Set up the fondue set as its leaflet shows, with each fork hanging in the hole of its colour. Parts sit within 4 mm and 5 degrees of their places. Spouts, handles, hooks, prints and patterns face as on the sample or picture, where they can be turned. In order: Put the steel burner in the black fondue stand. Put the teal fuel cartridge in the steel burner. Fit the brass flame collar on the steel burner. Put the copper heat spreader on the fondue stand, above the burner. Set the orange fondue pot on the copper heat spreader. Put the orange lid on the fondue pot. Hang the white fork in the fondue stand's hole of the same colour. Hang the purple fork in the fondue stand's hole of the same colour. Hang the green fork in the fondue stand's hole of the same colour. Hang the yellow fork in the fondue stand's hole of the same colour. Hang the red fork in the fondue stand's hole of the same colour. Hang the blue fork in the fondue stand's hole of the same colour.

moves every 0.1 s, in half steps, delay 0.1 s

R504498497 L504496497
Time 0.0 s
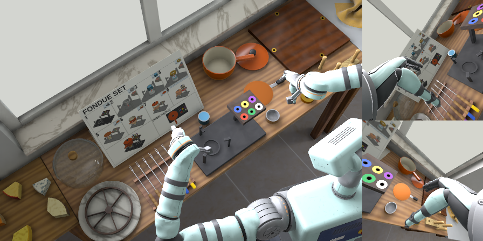C564 R581827432500600500471500596081t513490603i518589604m503590605e661761406 L486826381500600500529500404081t513510603i518411604m503410605e478819296

R502506500t500506501i500494501m500494500 L510496502500504500500
R500516502500502500500t500509501i500491501 L522498511502508500500
R497538507500504500500t500511503i500493502 L542502526504516499500
R494562513500504500500t500502500i500499500 L565504541506524499500
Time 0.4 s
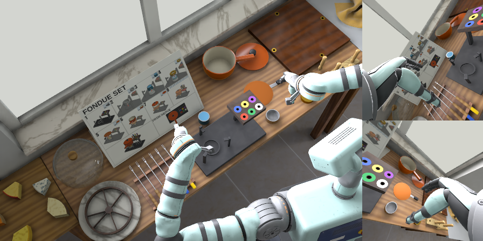C564 R581832432500600500472500596072t513498605i518581606m503584605e658763407 L490827384500600501523501403081t513510603i518411604m503410605e477817298

R492578515500504500500t500502500i500498500m500495500 L579504551506530499500
R492586515500506502500t500500499i500498499 L585506552508534499500
R492586513500506502500t500502500i500499500m500498500 L587506552510536497500
R493582509502504500500t500515501i500491501m500495500 L587504552508536497500
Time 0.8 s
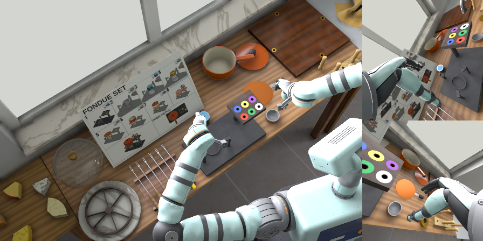C564 R578851436500600499476501597067t513500605i518579606m503580605e650771414 L508829396502600506498506400081t513510603i518411604m503410605e478806305

R497580505502504500500t500500499i500499500m500499500 L585504552508534497500
R500578502t500505500i500497500m500497500 L585506552510534497500
R502574502t500493499i500504499m500501500 L585506554510536497500
R502572500 L585506554510536497500e541436569
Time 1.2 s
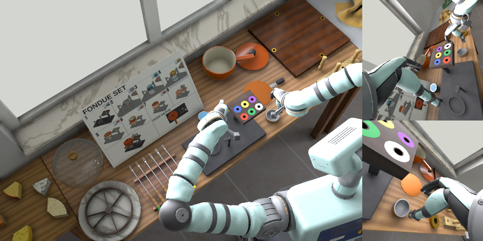C564 R577869437500600500478500598059t513505605i518576606m504577605e643780419 L526831409505599510472511405081t513510603i518411604m503410605e486785316

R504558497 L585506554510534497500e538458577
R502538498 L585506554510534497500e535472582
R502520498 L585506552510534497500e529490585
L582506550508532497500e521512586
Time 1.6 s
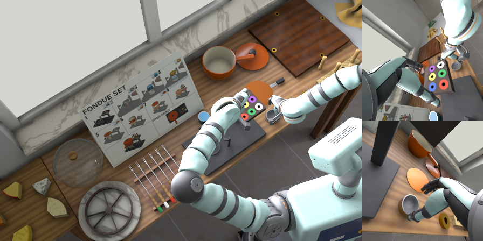C564 R577879437500600500478500598066t513500605i518579605m504578605e639786421 L544833421510599513449516416081t513510603i518411604m503410605e494778333

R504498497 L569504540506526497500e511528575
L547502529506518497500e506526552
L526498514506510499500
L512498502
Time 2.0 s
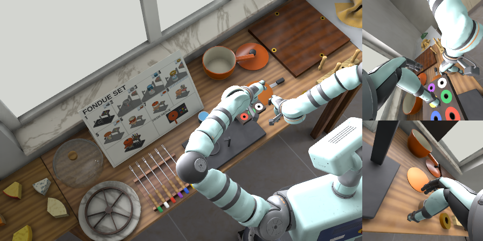C564 R577879437500600500478500598066t513500605i518579605m504579605e639787422 L554834429512598515437519425081t513510603i518411604m503410605e496782344

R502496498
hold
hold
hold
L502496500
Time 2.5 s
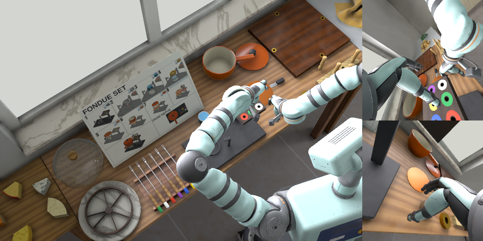C564 R577879437500600500478500598066t513500605i518579605m504579605e639787422 L555834429513598516437520425081t513510603i518411604m503410605e496782344

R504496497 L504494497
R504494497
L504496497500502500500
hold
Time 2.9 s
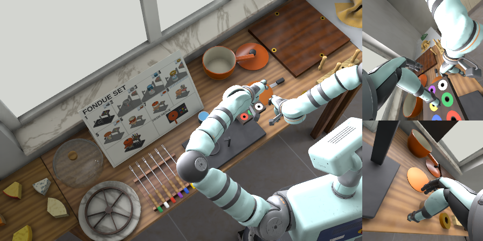C564 R577879437500600500478500598066t513500605i518579605m504579605e639786421 L555834429513598516437520425081t513510603i518411604m503410605e496782344

hold
R502484498
R502466498
R504440499
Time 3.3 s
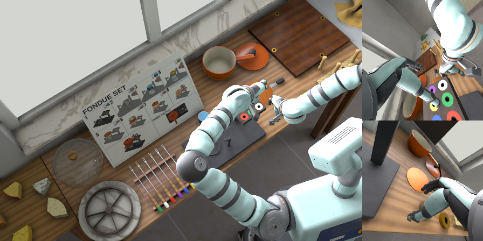C564 R577876437500600500478500598066t513500605i518579605m504579605e640784421 L555834429513598515437520425081t513510603i518411604m503410605e496782344

R506420501
R520424511
R536446523
R550496533
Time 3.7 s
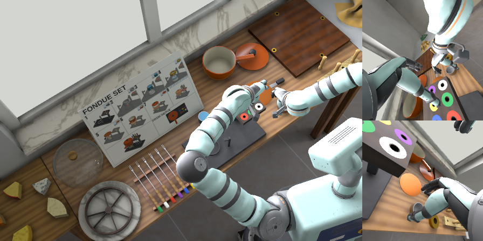C564 R580862439500600500478500598066t513500605i518579605m504579605e650776418 L555834429513598515437520425081t513510603i518411604m503410605e496782344

R556544538
R548568533
R534572523
R520556509 L501496496
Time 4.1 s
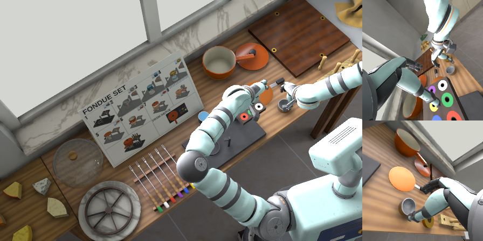C564 R590872447500600500478500598066t513500605i518579605m504579605e655783423 L555834429513598515437520425081t513510603i518411604m503410605e496782344

R508534501
R502514498
hold
hold
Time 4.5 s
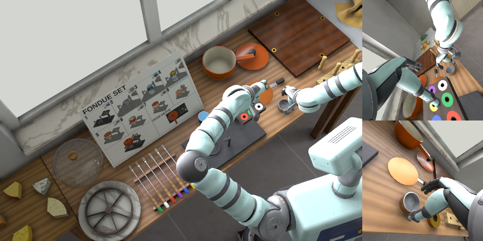C564 R592879448500600500478500598066t513500605i518579605m504579605e654787425 L555834429513598515437520425081t513510603i518411604m503410605e496782344

R498508502
R497520505500500502500
R499528504
R500532502
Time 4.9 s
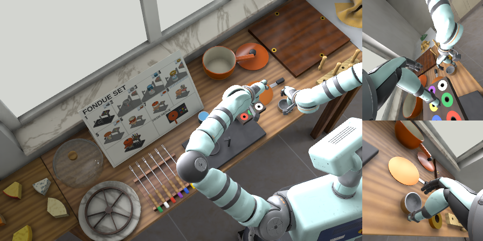C564 R591882449500600500478500598066t513500605i518579605m504579605e653790426 L555834429513598515437520425081t513510603i518411604m503410605e496782344

R502530500
R502522498
R502512498
hold
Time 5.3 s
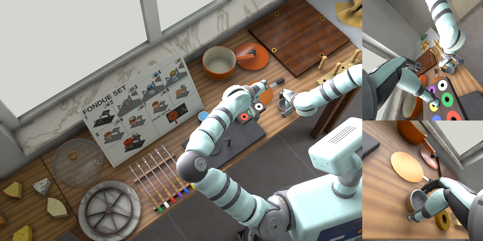C564 R591889449500600500478500598066t513500605i518579605m504579605e651794428 L555834429513598515437520425081t513510603i518411604m503410605e496782344

hold
hold
Rt500504500i500495500m500495500
hold
Rt500504500i500495500m500495500
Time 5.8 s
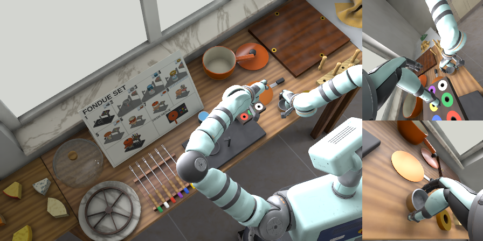C564 R591889449499600500478500598060t513503605i518575605m504575605e651794428 L555834429513598515437520425081t513510603i518411604m503410605e496782344

Rt500504500i500495500m500495500
Rt500504500i500495500m500495500
Rt500504500i500495500m500495500
Rt500499500i500499500m500499500
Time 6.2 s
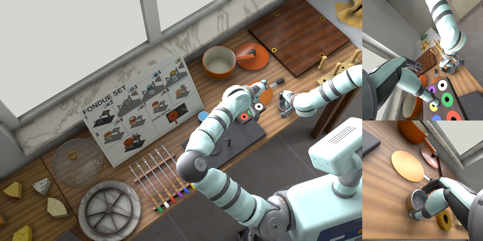C564 R591889449499600500478500598053t513505605i518570605m504570605e651794428 L555834429513598515437520425081t513510603i518411604m503410605e496782344

Rt500505500i500498500m500499500
Rt500510500i500495500m500498500
Rt500514499i500493499m500497499
Rm500496499
Rt501513499i500491499m500494499
hold
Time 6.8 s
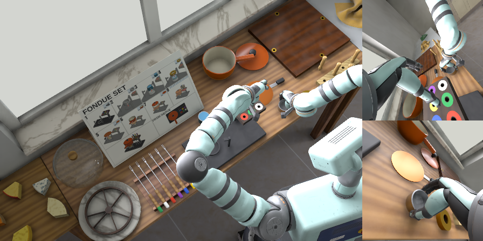C564 R591889449499600500478500598050t513507605i518570605m503570605e651794428 L555834429513598515437520425081t513510603i518411604m503410605e496782344

hold
R502484498
R502466498
R502442498
R502422500
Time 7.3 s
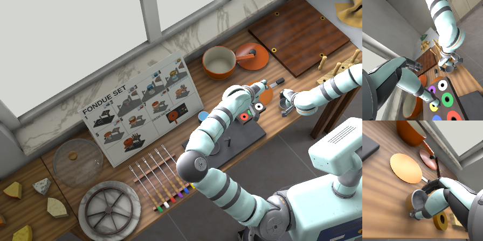C564 R591882449499600500478500598050t513507605i518569605m503570605e653789426 L555834429513598515437520425081t513510603i518411604m503410605e496782344

R502410498
R502404498
R502402500
R500402500
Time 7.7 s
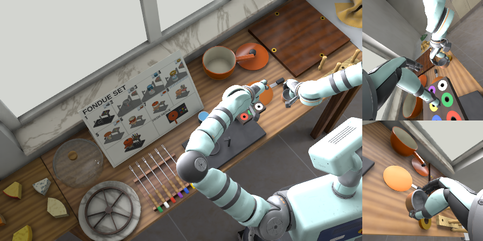C564 R591862449499600500478500598050t513507605i518569605m503570605e660777420 L555834429513598515437520425081t513510603i518411604m503410605e496782344

R500402498e519454467
R502404498e517458467
R502408498
R502416498
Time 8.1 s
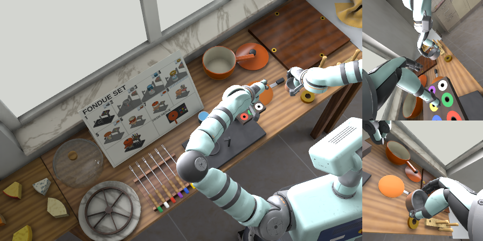C564 R591841449499600500478500597050t513507605i518569605m503570605e665768412 L555834429513598515437520425081t513510603i518411604m503410605e496782344

R502436500
R502460500
R502480500
hold
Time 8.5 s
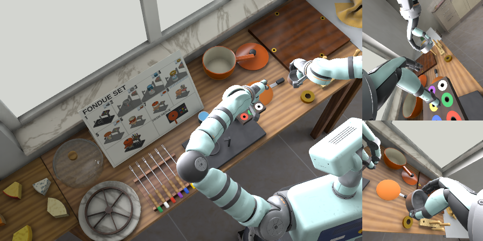C564 R591832449499600500478500597050t513507605i518569605m503570605e667765409 L555834429513598515437520425081t513510603i518411604m503410605e496782344

hold
hold
B500501503
B501505513
B503512527
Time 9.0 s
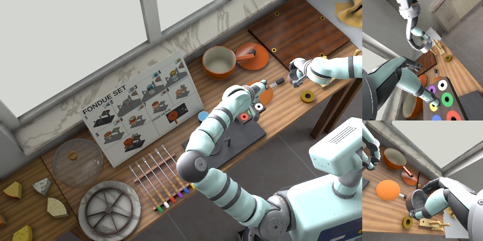C564 R590832449499600500477500597050t513507605i518569605m503570605e664765410 L554834428512598515437520425081t513510603i518411604m503410605e495782342

B504518540
R489498496500500498500 B504522551
B504526560
B505529567
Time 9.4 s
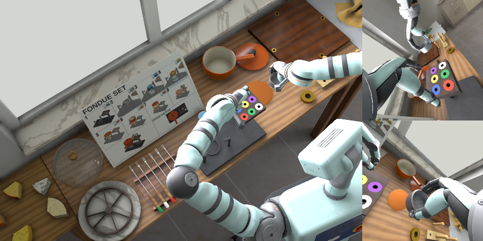C564 R564832444500600500464500593050t513507605i518569605m503570605e640765416 L531834419511598517448520417081t513510603i518411604m503410605e483782323

B505530571
B505531572
R502496498 B505530569
B505528565
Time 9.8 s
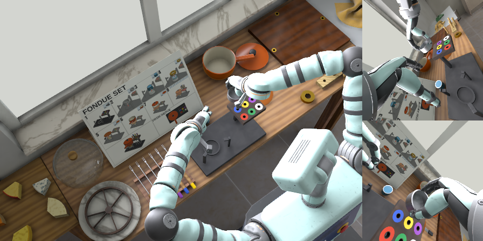C564 R525832427500600500445500583050t513507605i518569605m503570605e605765417 L498834396507598519467520408081t513510603i518411604m503410605e472782292

B504525558
B504520548
B503515536
B502510522
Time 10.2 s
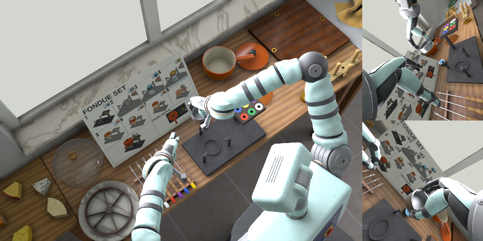C564 R497832409500600500432500573050t513507605i518569605m503570605e581765413 L476834373504598520483520404081t513510603i518411604m503410605e468782270

B501504509
hold
hold
hold
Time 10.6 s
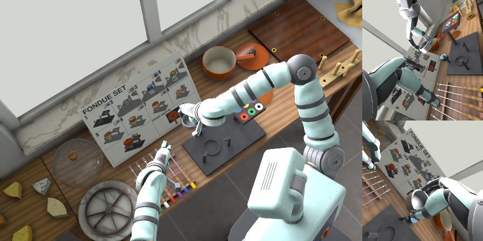C564 R493832407500600500430500571050t513507605i518569605m503570605e578765413 L473834370503598520486520403081t513510603i518411604m503410605e468782267

hold
hold
hold
hold
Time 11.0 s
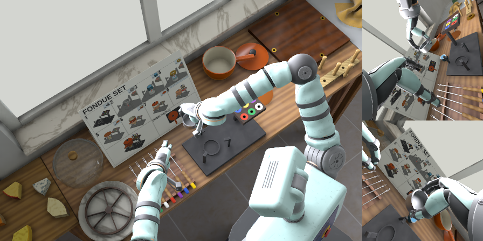C564 R493832406500600500430500571050t513507605i518569605m503570605e578765413 L473834370503598520486520403081t513510603i518411604m503410605e468782267

hold
R510504498500506500500
R516512498500514500500
R523520494500522500500
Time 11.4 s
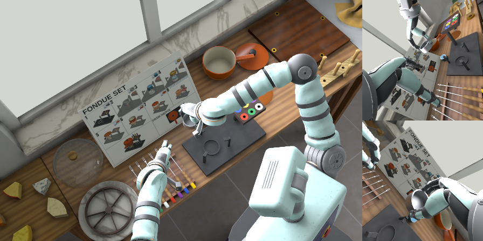C564 R494833407500600500432500574050t513507605i518569605m503570605e578765412 L473834370503598520486520403081t513510603i518411604m503410605e468782267

R531530493500530500500
R534536495502534500500
R536536495500534500500
R536536495500536500500
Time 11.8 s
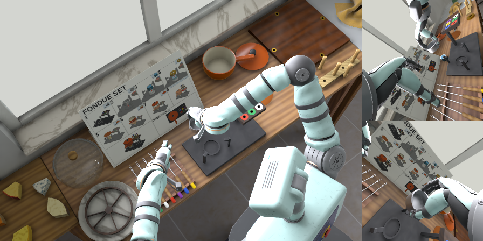C564 R500841406500600500451500587050t513507605i518569605m503570605e575764410 L473834370503598520486520403081t513510603i518411604m503410605e468782267

R536538495500536500500
R535536493500534500500
R536538495500534498500
R536544495500534498500
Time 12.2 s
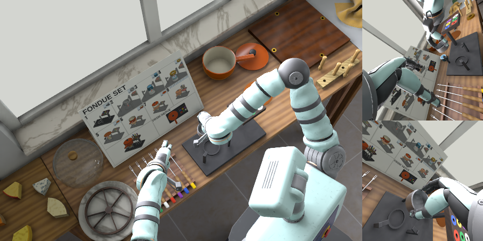C564 R508850404499600500476500597050t513507605i518569605m503570605e570766409 L473834370503598520486520403081t513510603i518411604m503410605e468782267

R532552495500530500500
R520564497500518500500
R508576499
R504580499500502500500
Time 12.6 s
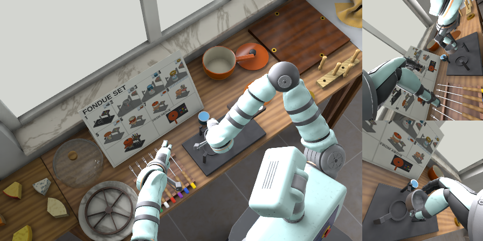C564 R513863404500600500494500600050t513507605i518569605m503570605e562773410 L473834370503598520486520403081t513510603i518411604m503410605e468782267

R504576499
R502558498
R502538498
R504516499i498492499m501495499
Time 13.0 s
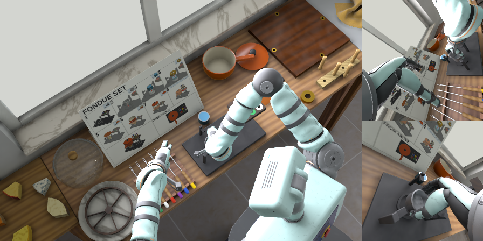C564 R513879404500600500495500600050t513507605i518569605m503570605e554782411 L473834370503598520486520403081t513510603i518411604m503410605e468782267

hold
hold
hold
R500506500
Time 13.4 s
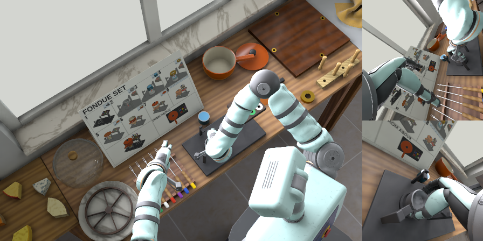C564 R513880404500600500495500600050t513507605i517569605m504570605e554782411 L473834370503598520486520403081t513510603i518411604m503410605e468782267

R498516500498500498500
R500520500
R502516500
hold
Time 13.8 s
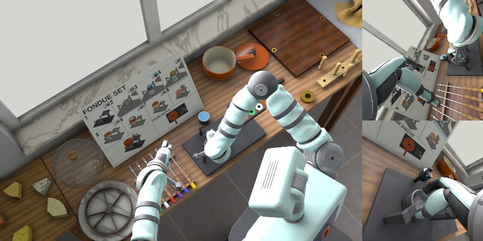C564 R513884404501600499495501600050t513507605i517569605m504570605e552785412 L473834370503598520486520403081t513510603i518411604m503410605e468782267

R504500497
hold
R502496500
Rt500510500i500494500m500496500
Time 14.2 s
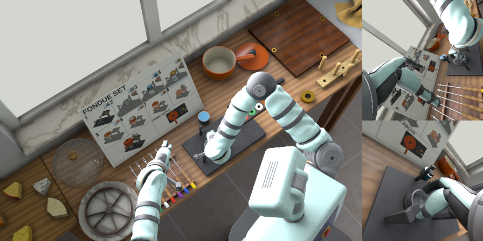C564 R513885404501600499495501600050t513507605i517570605m504570605e552786412 L473834370503598520486520403081t513510603i518411604m503410605e468782267

R502498500t500503500i500498500m500499500
Rt500499500i500501500m500501500
Rt500499500i500501500m500501500
Rt500498500i500502500m500502500
Rt500498500i500503500m500503500
Rt500496500i500505500m500505500
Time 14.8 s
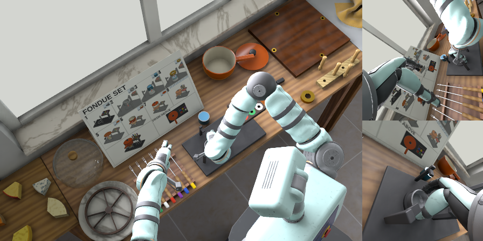C564 R513885404501600499495501600055t513504605i517572605m504572605e552786412 L473834370503598520486520403081t513510603i518411604m503410605e468782267

Rt500498500
Rm500503500
hold
Ri501501500
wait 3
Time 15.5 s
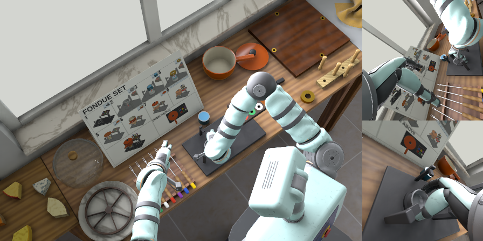C564 R513885404501600499495501600062t513502605i518577605m504577605e552786412 L473834370503598520486520403081t513510603i518411604m503410605e468782267

hold
R502496500
R502492500
R502478500
R502462500
R504434499
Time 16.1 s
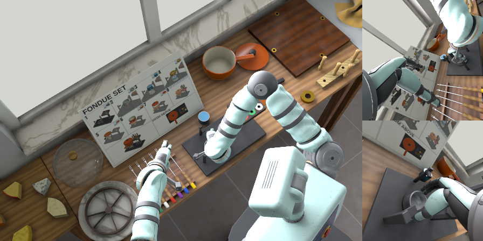C564 R513881404501600499495501600062t513502605i518577605m504577605e554783411 L473834370503598520486520403081t513510603i518411604m503410605e468782267

R502408502
R500400514500508500500
R498404529500516500500
R493428548500526500500
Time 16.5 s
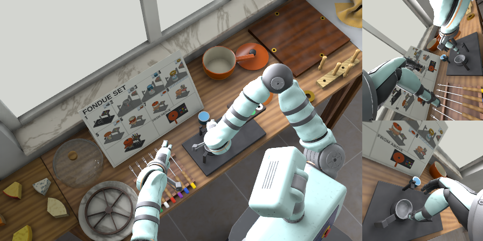C564 R512860407500600499500501600062t513502605i518577605m504577605e565771410 L473834370503598520486520403081t513510603i518411604m503410605e468782267

R491456562502534500500
R488476571502536500500
R488486571502536500500
R490496568502538500500
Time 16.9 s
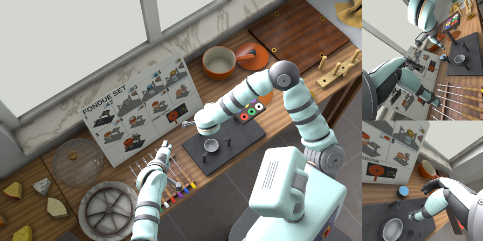C564 R509854422500600499527501596062t513502605i518577605m504577605e565771411 L473834370503598520486520403081t513510603i518411604m503410605e468782267

R492506566502538500500
R493530560502532502500
R494554552502526502500
R497572531502516500500
